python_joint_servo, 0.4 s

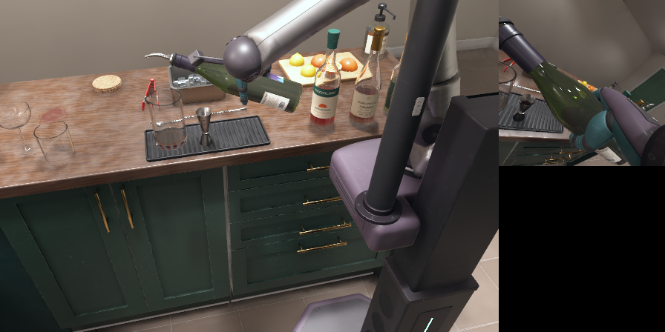R joints -67 16 13 109 121 -78 -53, 304 336 236, 29 -7 -95, 89 -35 30, 49, tips 15 12 124, 21 76 125, 5 76 125, -12 82 121, -28 90 109. Torso joints 806. Camera -548 518 740, 74 -16 -65, -22 -98 0
arm.servo_j([-1.178, 0.279, 0.220, 1.901, 2.118, -1.370, -0.922])
arm.gripper.move(0.049)
arm.move_thumb(0.015, 0.012, 0.124)
arm.move_index(0.021, 0.076, 0.125)
arm.move_middle(0.005, 0.076, 0.125)
arm.move_ring(-0.012, 0.082, 0.121)
arm.move_little(-0.028, 0.090, 0.109)
torso.move(0.806)

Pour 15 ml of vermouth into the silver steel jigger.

arm.servo_j([-1.276, 0.472, 0.200, 1.623, 2.063, -1.352, -0.773])
arm.gripper.move(0.034)
arm.move_thumb(0.016, 0.045, 0.118)
arm.move_index(0.021, 0.061, 0.123)
arm.move_middle(0.004, 0.067, 0.122)
arm.move_ring(-0.013, 0.077, 0.120)
arm.move_little(-0.026, 0.088, 0.110)
